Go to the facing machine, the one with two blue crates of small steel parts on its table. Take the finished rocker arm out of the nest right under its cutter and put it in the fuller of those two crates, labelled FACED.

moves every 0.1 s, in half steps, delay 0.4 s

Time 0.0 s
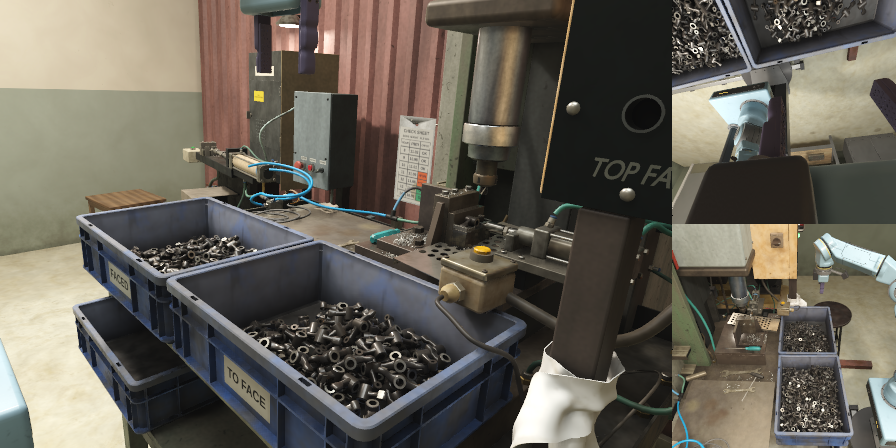C517 R478498400501600499567499426072e402469381

hold
B500495500
B500482500
B500466500
B500457500
B500458500
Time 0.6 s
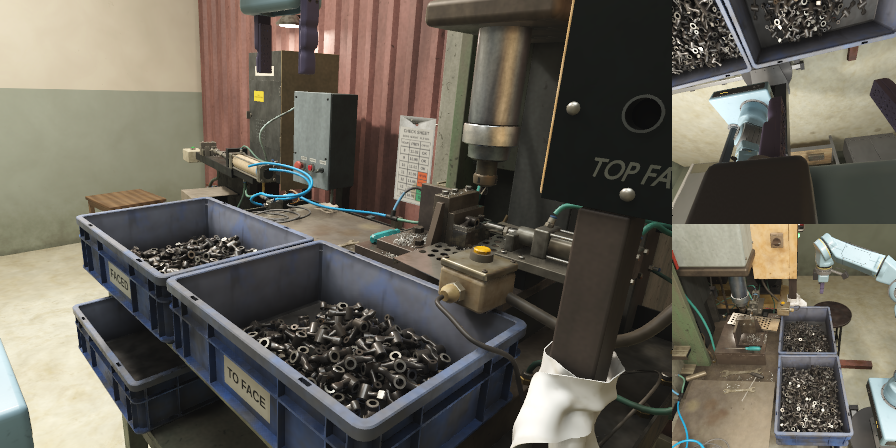C517 R479498400501600499567499426072e402469381

B500466500
B500482500
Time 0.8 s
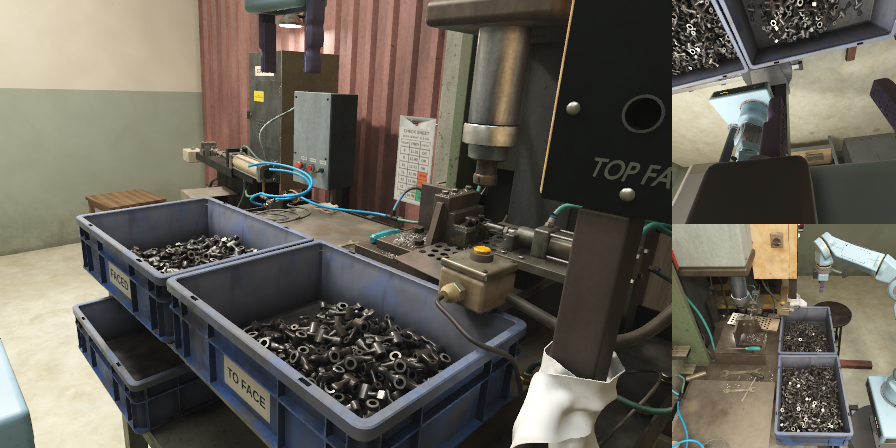C517 R482498396501600499567499426072e404469379

hold
hold
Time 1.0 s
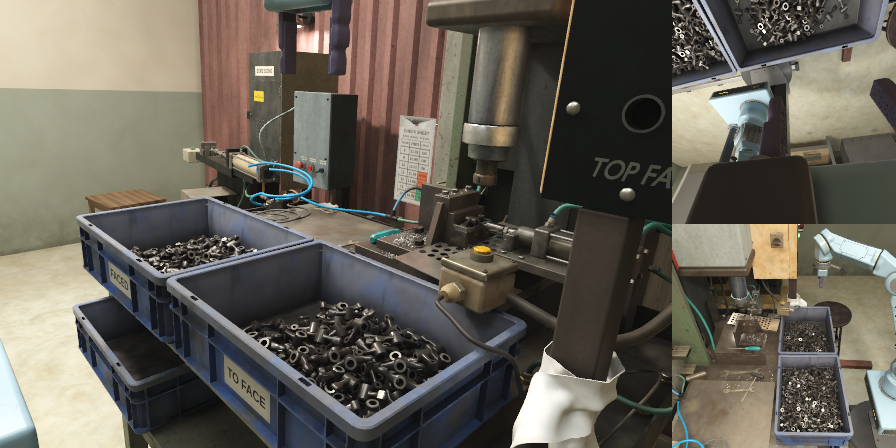C517 R488499389500600499567499426072e410469372

hold
hold
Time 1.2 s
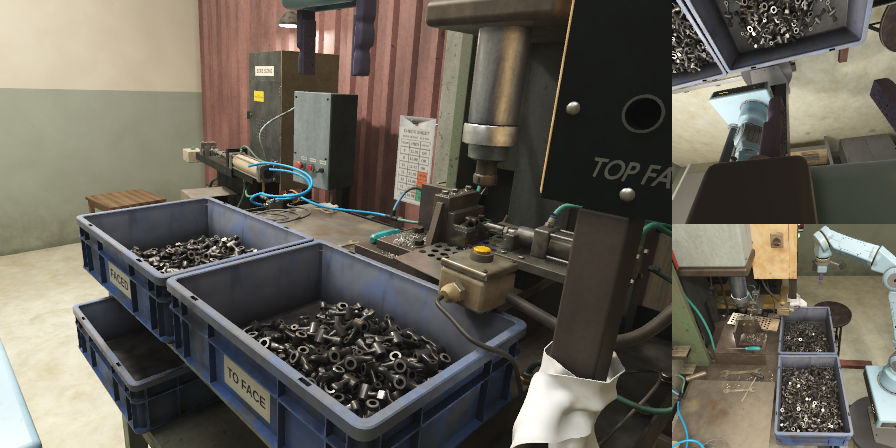C517 R493499383500600499567499426072e416469366

hold
R513510513504500496460
